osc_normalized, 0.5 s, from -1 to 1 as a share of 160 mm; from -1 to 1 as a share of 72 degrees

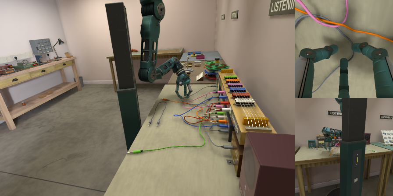R 262 60 41, 8 -1 -100, -59 81 -5, 31, tips 0 -22 152, 24 14 154, -19 11 153. Base. Camera -30 -1035 505, 3 92 -38, 99 -7 -10

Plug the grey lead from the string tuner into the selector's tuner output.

[0.351, 0.084, 0.242, 0.109, -0.056, -0.307, 0.61, 0.000, 0.000, 0.000, -0.027, -0.013, -0.004, 0.000, 0.000, 0.000, 0.000, 0.000, 0.000]
